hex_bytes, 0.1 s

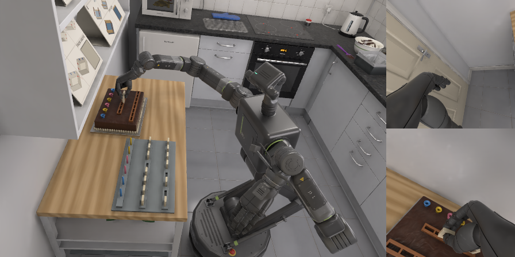R -257 849 1221, -3 98 -21, -100 -3 -1, 3, tips 14 37 124, 24 54 126, 6 56 125, -10 43 56, -22 42 51. L 253 740 492, 0 100 1, 75 0 66, 96, tips 15 12 123, 21 -106 124, 4 -106 125, -13 -107 122, -28 -104 102. Base. Camera 999, 8 64 76, 99 -12 0

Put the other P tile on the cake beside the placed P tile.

79B8387DE800800800FFF8008008008008008008008008008008008008008008008068037FE800800800000800800800800800800800800800800800800800800800800800800
